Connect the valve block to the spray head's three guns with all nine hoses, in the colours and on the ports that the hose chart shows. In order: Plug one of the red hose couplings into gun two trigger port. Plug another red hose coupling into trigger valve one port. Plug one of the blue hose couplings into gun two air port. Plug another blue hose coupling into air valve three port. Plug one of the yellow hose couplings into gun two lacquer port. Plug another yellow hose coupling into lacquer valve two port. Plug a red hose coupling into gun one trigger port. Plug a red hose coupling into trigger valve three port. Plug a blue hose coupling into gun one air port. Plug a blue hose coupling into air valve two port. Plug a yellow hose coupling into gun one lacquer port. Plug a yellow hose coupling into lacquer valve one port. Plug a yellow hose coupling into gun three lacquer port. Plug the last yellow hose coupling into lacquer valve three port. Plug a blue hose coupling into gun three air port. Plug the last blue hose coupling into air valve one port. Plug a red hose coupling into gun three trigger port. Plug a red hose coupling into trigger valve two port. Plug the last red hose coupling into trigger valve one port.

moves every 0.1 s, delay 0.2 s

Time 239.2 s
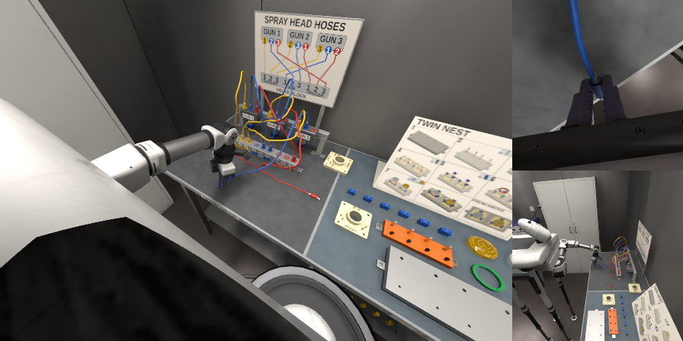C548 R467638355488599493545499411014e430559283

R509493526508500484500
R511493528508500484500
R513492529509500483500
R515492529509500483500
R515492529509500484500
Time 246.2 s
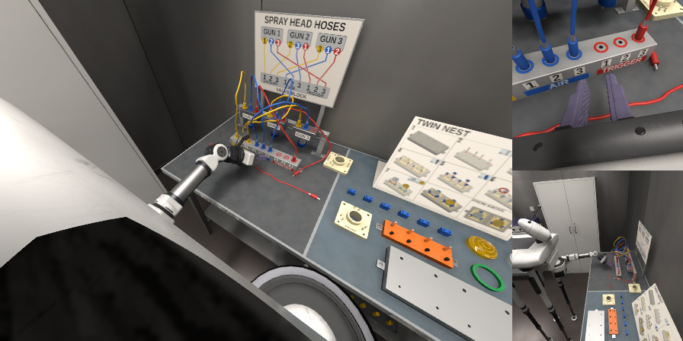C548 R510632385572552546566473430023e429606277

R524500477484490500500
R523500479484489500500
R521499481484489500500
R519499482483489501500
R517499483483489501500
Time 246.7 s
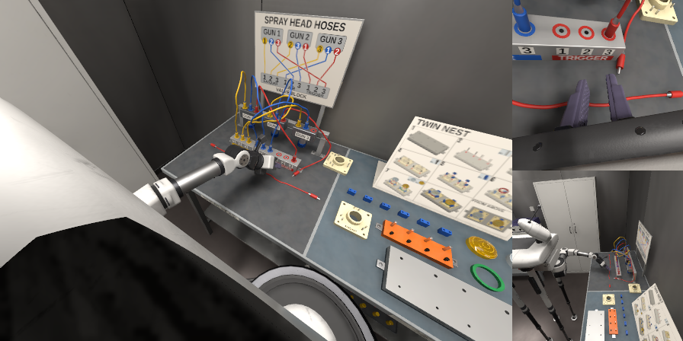C548 R524633371562566542578454457023e426582282

R517498484484489501500
R517498484484490501500
R516498485484490501500
R516498485484489501500
R516498486484489501500
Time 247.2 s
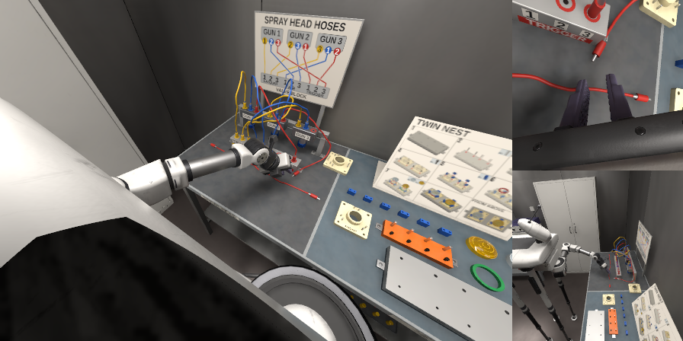C548 R533632363554578532584448485023e430570289

R517498487485489501500
R517498487485489501500
R517499487484489501500
R516499488484489501500
R517499488485489501500
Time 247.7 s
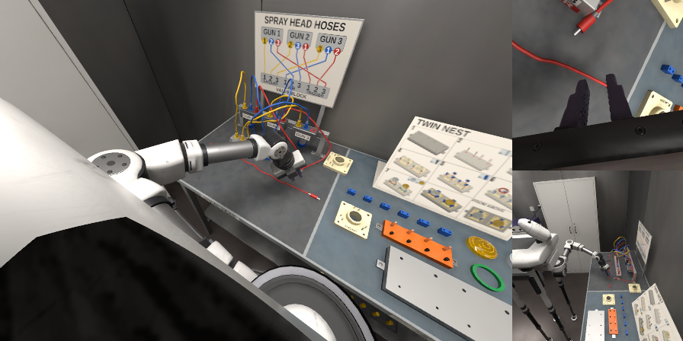C548 R542631356548586518584449518023e438562297

R517499488485489501500
R517500489485489502500
R517500490485489502500
R517500491485488501500
R517500491485488501500
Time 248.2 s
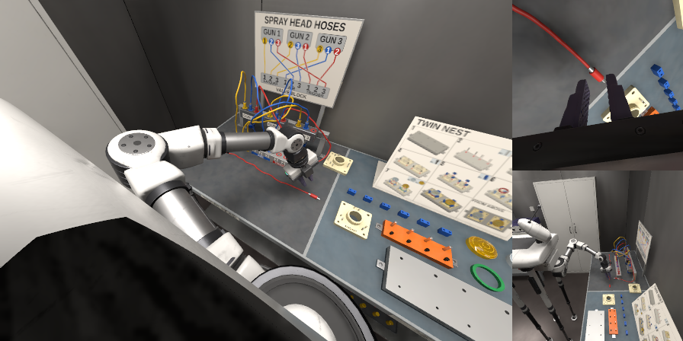C548 R551631350543590502579461548023e446558306

R516500491485489502500
R516501492485489502500
R516503492485488502500
R515506493485489501500e513509512
R512510495486489501500e511514511
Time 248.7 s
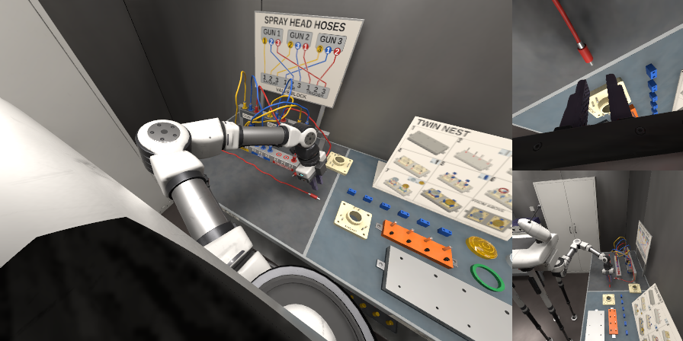C548 R559631345541590486566481573023e455557314

R508515497487490501500
R502518500492494501500
R497518503496497501500
R497512502
R498505501
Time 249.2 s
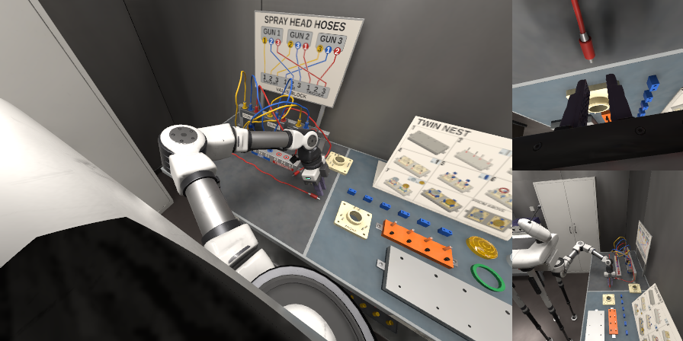C548 R563638343543587474553499585023e460563319

hold
hold
R494505502501503500500
R489510504501505500500
R489513504500504500500
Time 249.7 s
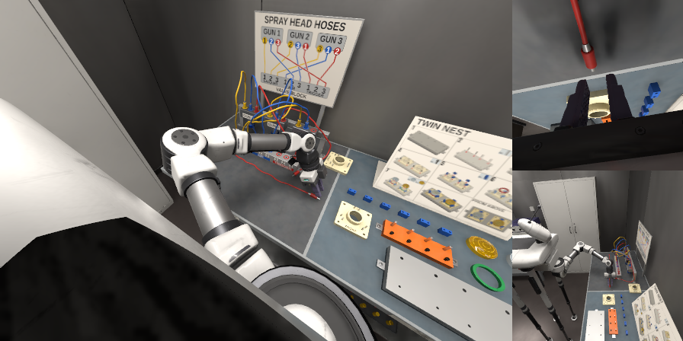C548 R562641344542587473554499584023e460565319

R492513503500503500500
R496512502
R499511501
R500507500
hold
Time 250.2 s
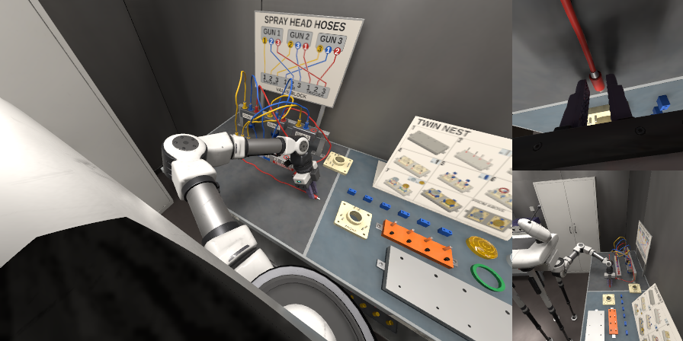C548 R558647346541587472558499581023e459569319

hold
R500500500500500500478
hold
hold
hold
hold
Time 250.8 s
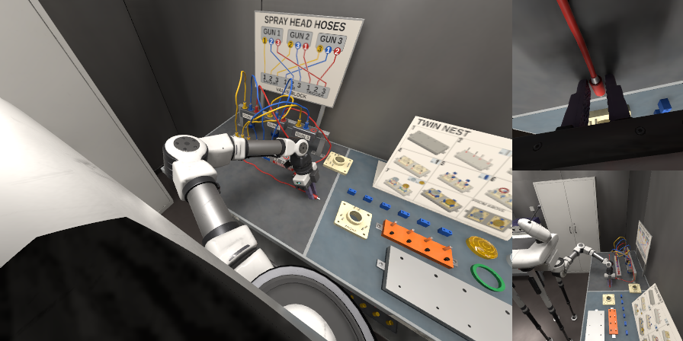C548 R558648346541587472558499581015e459570319

hold
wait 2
R501488499
R504475499501500501500
R511465500504502502500
R518460500508503504500
